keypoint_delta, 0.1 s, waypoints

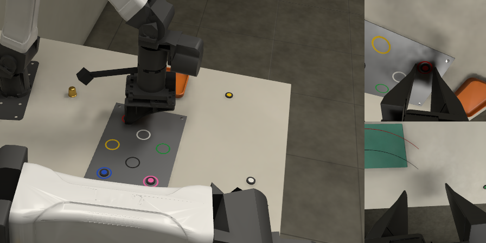R 37 676 308, -4 100 6, 1 -6 100, 75. L -52 790 824, 0 100 0, -1 0 100, 33. Camera 804, 6 70 72, 100 -8 0

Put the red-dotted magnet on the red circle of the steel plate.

R500500500500500501500500501 L499500500502499504503499495
